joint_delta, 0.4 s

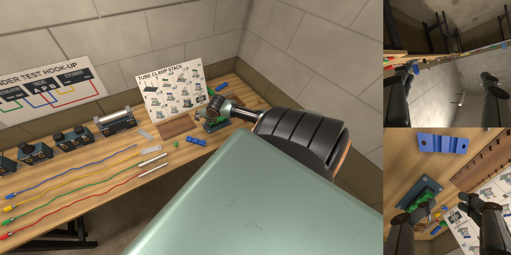R joints -18 51 100 32 -57 -15, 432 -515 124, 39 -19 -90, 82 51 25, 42, tips 0 -30 146, 12 29 147, -12 29 147. L joints -42 21 104 -74 -51 5, 302 501 134, 63 72 -29, -65 69 30, 126, tips 0 75 145, 12 -74 147, -12 -74 147. Torso joints 932. Base. Head -47 54. Camera 101 -55 824, 40 -43 -81, -73 -68 0

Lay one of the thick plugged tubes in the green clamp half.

R488331570247519231499t500500500i500500500m500500500
